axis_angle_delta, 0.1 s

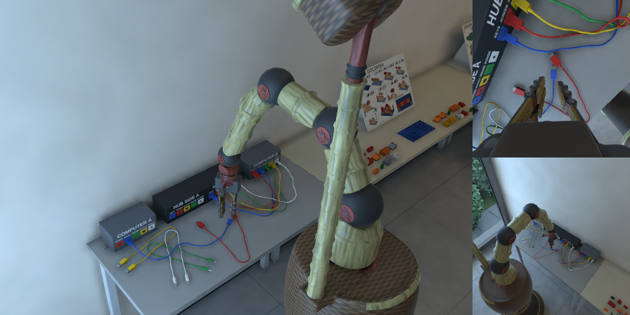R 577 72 70, 1 1 -100, -76 -66 -1, 27. Base. Camera -592 879 1423, 65 -46 -61, -57 -82 3

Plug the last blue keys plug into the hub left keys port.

position: -0.2 -0.6 -0.3; rotation: -0.58 -0.07 -0.81 0.9
base: 0.0 0.0 0.0
